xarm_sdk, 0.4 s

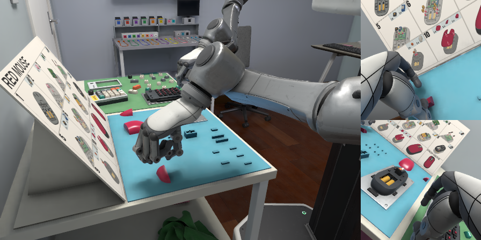R 475 -173 59, 11 13 -99, 85 50 16, 20, tips 16 26 122, 17 76 123, 7 47 80, -11 43 71. L 544 253 38, 7 -2 -100, -87 -49 -5, 13, tips 16 -30 122, 18 -72 123, 7 -47 80, -11 -43 71. Base. Camera 495 720 363, 1 -90 -44, -100 -1 0
right.set_servo_cartesian([474.7, -172.8, 58.8, 170.8, -3.1, 121.1])
right.set_gripper_position(162)
right.move_thumb(15.6, 25.5, 122.0)
right.move_index(17.2, 76.2, 123.5)
right.move_middle(6.9, 46.7, 80.4)
right.move_ring(-10.7, 43.4, 71.4)
left.set_servo_cartesian([544.4, 252.8, 38.5, -176.9, -2.8, -61.0])
left.set_gripper_position(107)
left.move_thumb(16.4, -30.2, 121.8)
left.move_index(17.7, -72.0, 123.4)
left.move_middle(6.6, -47.0, 80.1)
left.move_ring(-10.6, -43.4, 71.2)
base.move(0.0, 0.0, 0.0)

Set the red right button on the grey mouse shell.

right.set_servo_cartesian([474.5, -172.9, 58.7, 170.8, -3.1, 121.1])
right.set_gripper_position(164)
right.move_thumb(15.1, 25.4, 122.0)
right.move_index(17.2, 76.4, 123.5)
right.move_middle(6.1, 46.7, 80.6)
right.move_ring(-10.7, 43.3, 70.8)
left.set_servo_cartesian([544.6, 252.0, 38.6, -176.9, -2.8, -61.0])
left.move_thumb(16.6, -30.0, 121.9)
left.move_index(17.9, -71.8, 123.0)
left.move_middle(6.8, -47.0, 79.9)
left.move_ring(-10.6, -43.4, 71.0)
